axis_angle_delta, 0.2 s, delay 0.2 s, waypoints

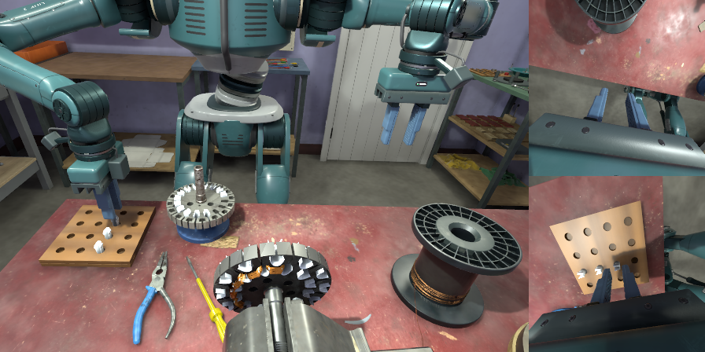R 386 -202 58, 0 0 -100, -100 -1 0, 20. L 332 340 206, -1 1 -100, 0 -100 -1, 33. Base. Camera 844 77 432, -85 3 -53, 0 100 4

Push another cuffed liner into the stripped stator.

right position: 0.0 0.0 -1.7; rotation: -0.26 -0.14 0.96 0.4
left position: 0.0 0.0 0.1; rotation: -0.06 -0.97 -0.23 0.7
base: 0.0 0.0 0.0
